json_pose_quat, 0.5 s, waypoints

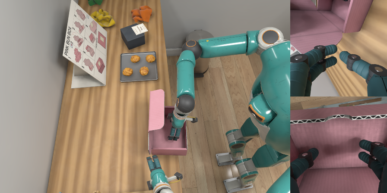R 512 -24 45, 18 -5 -98, 20 98 -1, 69, tips 0 -44 146, 12 43 147, -12 43 147. L 631 154 148, 9 -82 -57, -6 57 -82, 3, tips 0 10 144, 12 -10 145, -12 -10 145. Base. Camera 653 468 1115, -3 -54 -84, -99 15 -5
{"right": {"position": [0.512, -0.024, 0.045], "rotation": [0.094, 0.101, 0.990, -0.013], "gripper": 0.069, "thumb": [0.000, -0.044, 0.146], "index": [0.012, 0.043, 0.147], "middle": [-0.012, 0.043, 0.147]}, "left": {"position": [0.631, 0.154, 0.148], "rotation": [0.028, -0.048, 0.885, -0.463], "gripper": 0.003, "thumb": [0.000, 0.010, 0.144], "index": [0.012, -0.010, 0.145], "middle": [-0.012, -0.010, 0.145]}, "base": [0.000, 0.000, 0.000]}

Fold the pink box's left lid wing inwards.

{"right": {"position": [0.511, -0.024, 0.022], "rotation": [0.095, 0.101, 0.990, -0.012]}, "left": {"position": [0.673, 0.145, 0.125], "rotation": [0.029, -0.053, 0.880, -0.470], "gripper": 0.010, "thumb": [0.000, 0.014, 0.145], "index": [0.012, -0.013, 0.146], "middle": [-0.012, -0.013, 0.146]}}
